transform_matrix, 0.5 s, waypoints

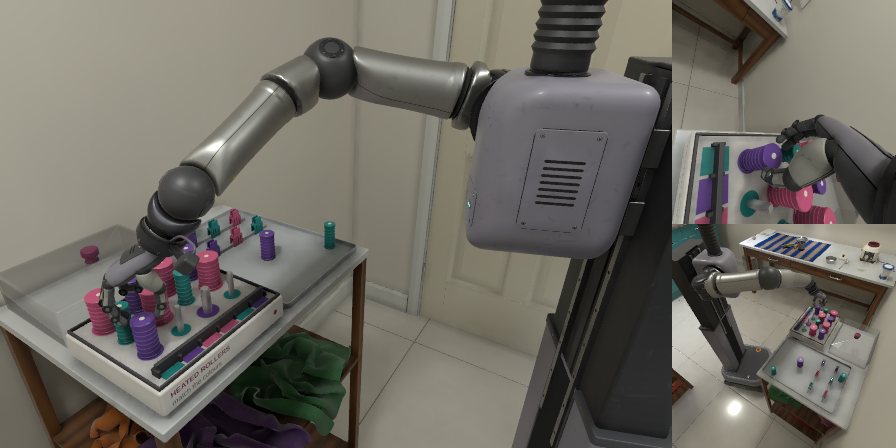R 570 125 124, -2 -8 -100, 92 38 -4, 36, tips 12 15 104, 20 64 105, 5 63 105, -8 34 55. Base. Camera 201 563 521, 17 -88 -45, -98 -19 1
matrix: -0.380 0.925 -0.017 0.570 0.923 0.378 -0.075 0.125 -0.063 -0.045 -0.997 0.124; gripper: 0.036; thumb: 0.012 0.015 0.104; index: 0.020 0.064 0.105; middle: 0.005 0.063 0.105; ring: -0.008 0.034 0.055
base: 0.000 0.000 0.000

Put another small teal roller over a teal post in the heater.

matrix: -0.154 0.988 -0.020 0.540 0.986 0.153 -0.063 0.050 -0.059 -0.029 -0.998 0.159; gripper: 0.031; thumb: 0.013 0.018 0.104; index: 0.020 0.061 0.105; middle: 0.005 0.061 0.106; ring: -0.008 0.034 0.056
